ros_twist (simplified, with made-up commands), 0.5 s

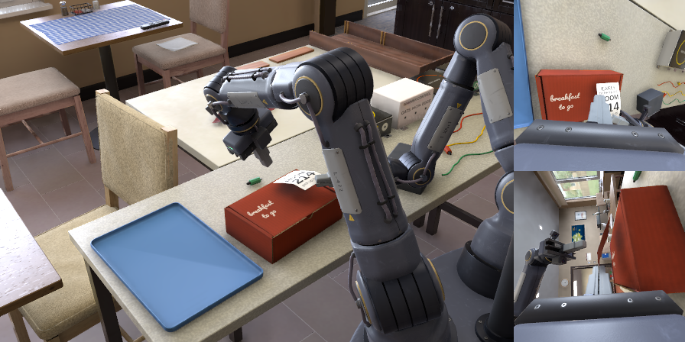R 424 20 117, 49 87 -1, 0 -1 -100, 0. L 511 107 166, 3 -44 -90, 7 -90 44, 0. Base. Camera -290 736 776, 68 -51 -53, -62 -79 -3

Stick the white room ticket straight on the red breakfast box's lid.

right_twist: {linear: {x: 0.000, y: 0.001, z: -0.008}, angular: {x: 0.00, y: 0.00, z: 0.00}}
right_gripper: {position: 0.000}
left_twist: {linear: {x: 0.000, y: 0.000, z: 0.000}, angular: {x: 0.00, y: 0.00, z: 0.00}}
left_gripper: {position: 0.000}
cmd_vel: {linear: {x: 0.000, y: 0.000}, angular: {z: 0.000}}
